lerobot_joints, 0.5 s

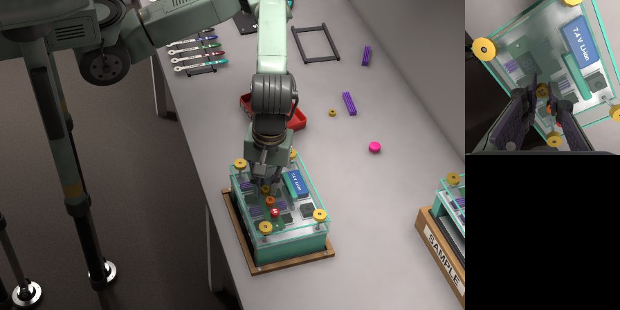R joints -3 108 83 111 70 90 12, 480 -370 122, 0 0 -100, 86 -52 0, 16. Torso joints 618. Base. Camera 164 -1179 1135, 20 65 -73, 96 -29 0
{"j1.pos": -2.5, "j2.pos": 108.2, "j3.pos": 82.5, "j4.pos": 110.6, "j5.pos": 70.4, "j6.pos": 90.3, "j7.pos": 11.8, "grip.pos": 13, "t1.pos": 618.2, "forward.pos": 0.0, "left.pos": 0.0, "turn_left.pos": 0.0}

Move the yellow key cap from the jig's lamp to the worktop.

{"j1.pos": -5.8, "j2.pos": 106.0, "j3.pos": 80.7, "j4.pos": 112.3, "j5.pos": 70.5, "j6.pos": 87.4, "j7.pos": 12.8, "grip.pos": 8, "t1.pos": 618.0, "forward.pos": -0.2, "left.pos": -0.2, "turn_left.pos": 0.0}
